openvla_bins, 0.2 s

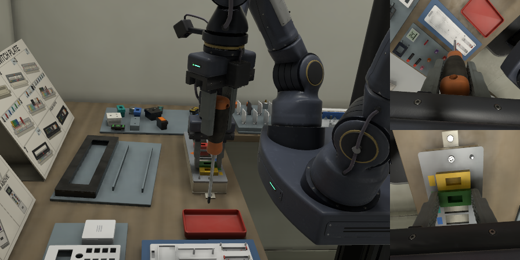R 33 82 1038, -7 92 39, -99 -3 -12, 45. L 36 -9 675, -7 92 39, 73 -22 65, 33. Base. Camera 529, 7 -92 -38

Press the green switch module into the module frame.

128 132 130 128 128 128 82 128 128 128 128 128 128 0 128 128 128
